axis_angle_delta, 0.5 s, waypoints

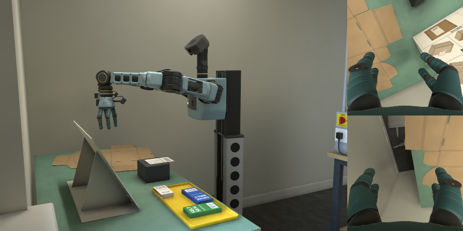R 617 -262 223, 0 -9 -100, 0 100 -9, 112, tips 19 -66 131, 19 66 131, -19 66 131, -19 -66 131. L 596 272 223, 0 7 -100, 31 95 7, 87, tips 19 37 131, 19 -66 131, -19 -66 131, -19 37 131. Base. Camera 590 1737 456, -20 -97 -13, -98 21 -1

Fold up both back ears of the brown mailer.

right position: -0.1 -0.1 -12.8; thumb: 0.0 0.0 0.0; index: 0.0 0.0 0.0; middle: 0.0 0.0 0.0; ring: 0.0 0.0 0.0
left position: 1.5 -1.0 -12.8; rotation: 0.05 -0.05 1.00 18.5; gripper: 8.7; ring: 0.0 0.0 0.0
base: 0.0 0.0 0.0
